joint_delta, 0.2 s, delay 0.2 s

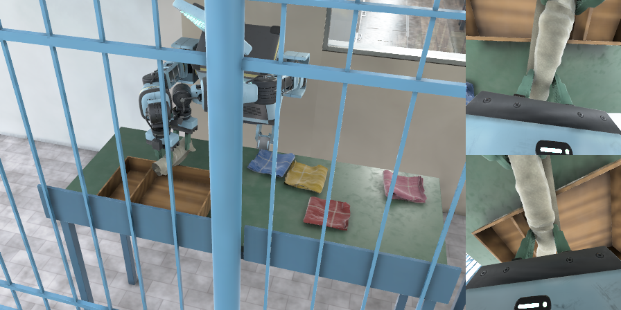R joints 127 4 -79 36 86 -102 -137, 672 -111 120, -3 1 -100, 19 98 0, 35. L joints 135 -6 -95 62 101 -88 56, 559 -89 118, 9 -3 -100, -19 -98 1, 36. Torso joints 344. Base. Camera 2003 531 1170, -79 -23 -58, -28 96 0

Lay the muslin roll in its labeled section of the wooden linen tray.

R500500500500502497499490 L500502500505498502504491 B505487505
